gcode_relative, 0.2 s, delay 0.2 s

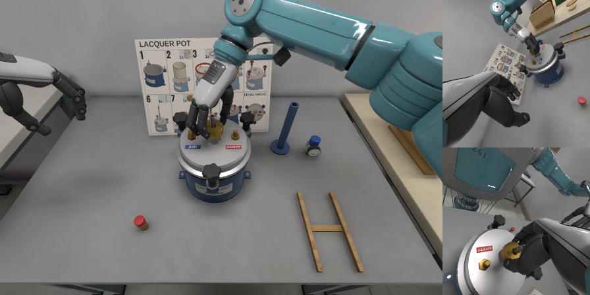R 501 16 967, 0 0 -100, -69 72 0, 37, tips 16 21 124, 22 73 125, 4 73 125. L 449 287 1033, 0 -1 -100, -71 70 0, 42, tips 15 -18 125, 21 -75 125, 4 -75 125. Base. Head 0 50. Camera 178 0 1279, 64 0 -77, 0 -100 0

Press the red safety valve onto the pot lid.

T1 G91 G1 X0.3 Y0.3 Z0.6 A0.0 B0.0 C-18.9 S21.5
